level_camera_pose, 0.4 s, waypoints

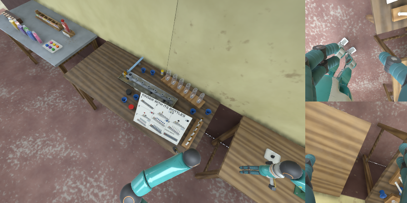R 600 907 51, 0 100 0, -98 0 20, 126, tips 0 -75 146, 12 74 147, -12 74 147. L 176 873 94, 0 100 0, 80 0 60, 63, tips 0 45 146, 12 -35 147, -12 -35 147. Base. Camera 1219, 2 88 48, 100 -3 0
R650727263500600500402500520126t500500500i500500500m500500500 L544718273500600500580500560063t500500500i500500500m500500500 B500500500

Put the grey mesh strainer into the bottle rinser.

L544718273500600501581500559049t500494499i500505499m500505499
